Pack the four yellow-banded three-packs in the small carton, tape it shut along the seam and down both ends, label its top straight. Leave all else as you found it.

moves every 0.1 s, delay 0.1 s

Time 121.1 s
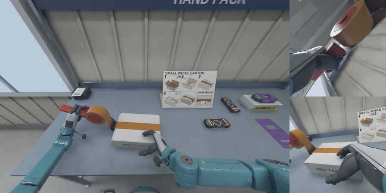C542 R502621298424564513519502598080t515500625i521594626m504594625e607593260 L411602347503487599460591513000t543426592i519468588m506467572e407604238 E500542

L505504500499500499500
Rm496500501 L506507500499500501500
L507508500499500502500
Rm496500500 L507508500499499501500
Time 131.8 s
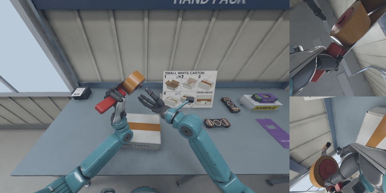C542 R504570332426449544474582551096t515492624i521603625m504603625e580610246 L465553320431436534434575508000t544425592i519468588m506468571e433610250 E500542

Rt499486493i500512493m500513493
hold
hold
Rt501499499
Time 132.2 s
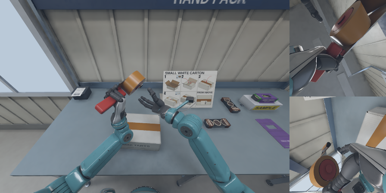C542 R504570332426449544474582551096t514476617i521617618m504618618e580610246 L465553320431436534434575508000t544425592i519468588m506468571e433610250 E500542

hold
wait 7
R496495502500501499500
R488487505500504498500
R482482508500504498500
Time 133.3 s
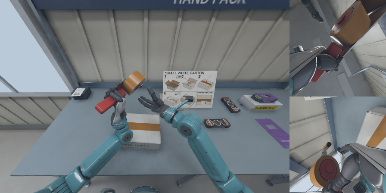C542 R503569332426450545476582552096t515476616i521618617m504618618e579610247 L465553320431436534434575508000t544425592i519468588m506468571e433610250 E500542

R481483510
R483487510500501499500
R487490508
R491493505
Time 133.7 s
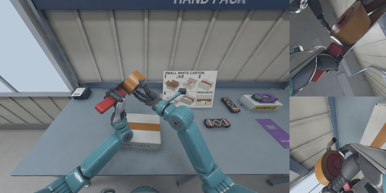C542 R495562336427451548479583552096t515476616i521618617m504618618e568610253 L465553320431436534434575507000t544425592i519468588m506468571e433610250 E500542

hold
hold
hold
Rt485501500i500489506m500486506
Rt486511505i500479507m500482505
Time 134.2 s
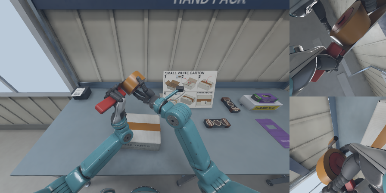C542 R494561337427451548479583552096t515476616i521618617m504618618e565609255 L465553320431436534434575508000t544425592i519468588m506468571e433610250 E500542

Rt490518506i500478506m500481504
Rt499521506i500497502m500482503
Rt503534507i499495503m500483502 L500499500501500499500
Rt502541506i499481503m500481501
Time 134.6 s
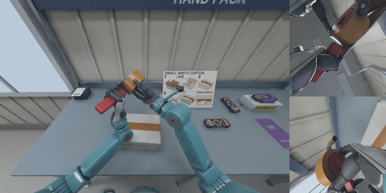C542 R494561337427451548479583552096t502484620i522605623m504602623e565609255 L465553320431436534435575508000t544425591i519468588m506468571e433610250 E500542

Rt501539505
Rt503539505
Rt508539505i499482503
Rt509540506
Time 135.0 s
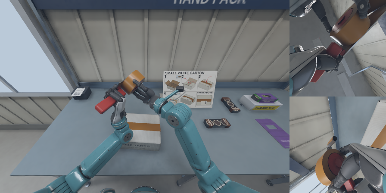C542 R494561337427451548479583552096t501487620i522605623m504603624e565609255 L465553320431436533434575508000t544425591i519468588m506468571e433610251 E500542

Rt508541505
hold
hold
Lt497512515i500499507m500499511
Lt494533527i501490514m500496515
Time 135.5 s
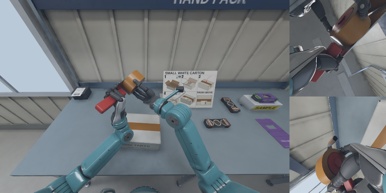C542 R494561337427451547479582553096t504488621i522606622m504604624e565609255 L465553320430436533435575507000t544425592i519468588m506468571e434610251 E500542

Lt495534524i501489514m499495515
Lt496536516i501487513m499493515
Lt493536509i501485511m499491514
Lt493534505i502484510m499490514
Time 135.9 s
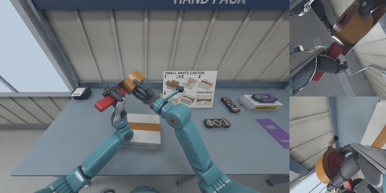C542 R494561337427451548479583552096t506488622i521607622m504605624e565609255 L465553320430437533435576508000t539460618i521457604m506464589e434610251 E500542

L500501500499500501500t494529501i497483509m499488513
Li499482507m500486512
Lt495508500i499482505m500485511
Lt495502501i502480504m499483510
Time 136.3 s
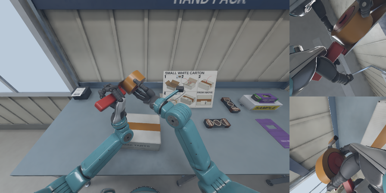C542 R494561337427451548479583552096t506489622i521607622m504605624e565609255 L465553320431436534435575508039t532496623i520435617m505450608e433610250 E500542

Lm499482509
Lt498500500i501494503m499481507
Li500498503m500483506
R495495502 L503503498i500499503m500487504
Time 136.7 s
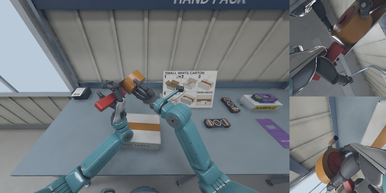C542 R494561337427451548479583552096t506489622i521607622m504605624e565609255 L465553320431436534435575508062t527498624i521416622m504427620e433610250 E500542

R486487507 L508508495i500497502m500491504
R479480510 L514513491t498500500i500495501m500493502
R476477511e485486527 L518515486t497500501i500494501m500495501
R482474514e499481535 L518514489498502502500t496500501i500496501
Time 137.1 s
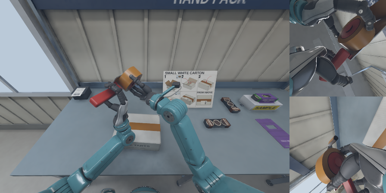C542 R489557340427451548479583552096t506489622i521607622m504605624e559607260 L468556318431436534435575508071t526498623i521413625m504412625e435611249 E500542

R494470519e503478536 L515511498494506505500i500499500
R508467524e505477534 L509507512490509507500t498500500
R521464527e511476532 L501503524488510508500t498500500
R529463528501499499500e518473531 L496501532487511508500
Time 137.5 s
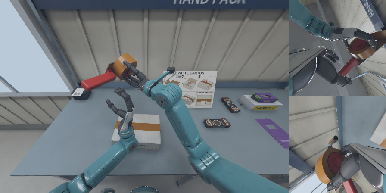C542 R486545348427451548479583552096t506489622i521607622m504605624e559599274 L474561318437436544431572507074t522498624i521410625m504410625e435612246 E500542

R531463527503498495500e526468531 L495501535487511508500
R526469520506497491500e532467528 L494502534486511508500
R519478510509496488500e531472520 L494503532485511507500
R511487502510495486500 L493504531485511506500
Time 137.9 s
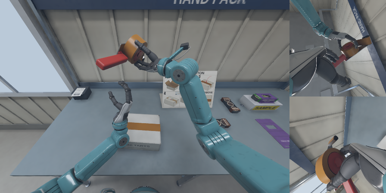C542 R497531358422454543483582555096t506489622i521607622m504605624e569586287 L473562332453440564424565505074t521498624i521410625m504410625e426609249 E500542

R506491497510494485500 L492507530485511506500
R503494495510494484500e511487506 L491509528485510505500
R503496494510494484500 L491510527484510504500
R503498493510493485500 L490511525483510504500
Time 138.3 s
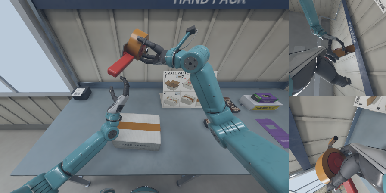C542 R500527357411468531496575566096t506489622i521607622m504605624e578578291 L470565346469452582419559504074t521498624i521410625m504410625e417606252 E500542

R504499493510493486500 L490511524483509503500
R504500493510493486500 L490512522483508503500e482488506
R504501492510493485500 L489512520483508502500e482488506
R505502492511492485500 L487512517483508502500e484490503
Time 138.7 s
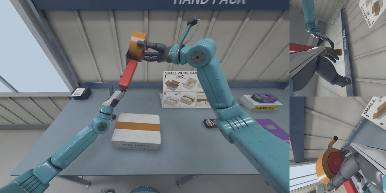C542 R501528354403484518504565576096t506489622i521607622m503605624e583573293 L467571357482473595417555500074t521498624i521410625m504410625e409601254 E500542

R505504491511491486500 L486513515482508501500e488492501
R506505491510491486500 L486513513482507500500e493496499
R506506491510491486500 L487512512482506500500
R507507491510491487500 L487512509482506500500
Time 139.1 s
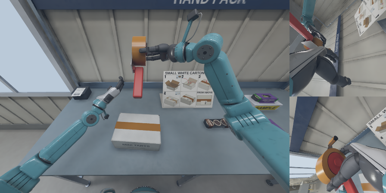C542 R503531350400504505507551586096t506489622i521607622m503605624e589568293 L462577364494497600416554496074t521498624i521410625m504410625e404597255 E500542

R508508491510490487500 L486513506482506500500e525516495
R508508490510490487500 L484514504481505500500e511505501
R508509490510490487500 L484512503481505499500e499497505
R509510490510489487500 L484511501481504499500
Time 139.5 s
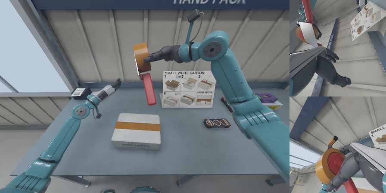C542 R506535345403524494503537593096t506489622i521607622m503605624e594565292 L456583367502523597415552490074t521498624i521410625m504410625e412603254 E500542

R510511490510488488500 L484510499481504499500
R508508492507491491500 L487507498485503499500
R504504496503496495500
hold
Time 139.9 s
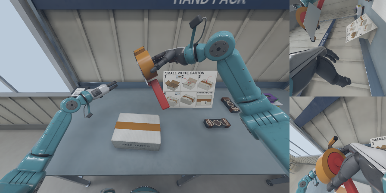C542 R510540341410541484493524597096t506488622i521607622m503605624e598564291 L450588366508547588415549482074t521498624i521410625m504410625e407599256 E500542

R500499500500500500500
hold
hold
L500500499
R503502497502497498500 L497502498496500500500
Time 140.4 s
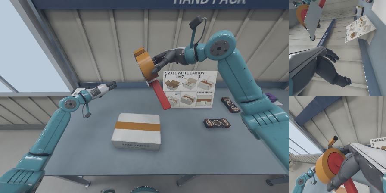C542 R510540341411542483493523597096t506489622i521607622m503605624e598563291 L450588366508548587415549481074t521498624i521410625m504410625e407599256 E500542

R507507493506493493500 L490504495488502499500
R511511490509489490500 L485505492483503499500
R511513488509487489500 L484505490481502498500
R512514488509487489500 L484505488481502498500
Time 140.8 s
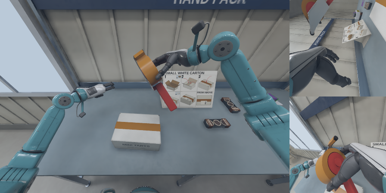C542 R514544338418553478484516597096t506488622i521607622m503605624e600563290 L446591364511563577415546475074t521498624i521410625m504410625e403596258 E500542

R513513489510487489500 L485503486481502499500
R514514489510486489500 L485502483481502499500
R514514488509486490500 L485500480481501499500
R514515488509486491500 L485500479481501499500
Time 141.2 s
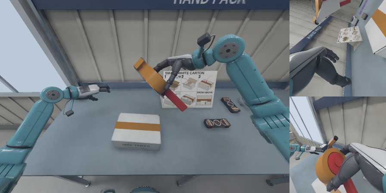C542 R520551333433569472467506594096t506488622i521607622m503605624e604563287 L439593356514581557415540465074t521498624i521410625m504410625e397590259 E500542

R514515488509485491500 L485499478481501500500
R515515488509485491500 L486499477481501500500
R515516488509485491500 L486498475481500500500
R516516488509485492500 L486498474480500500500
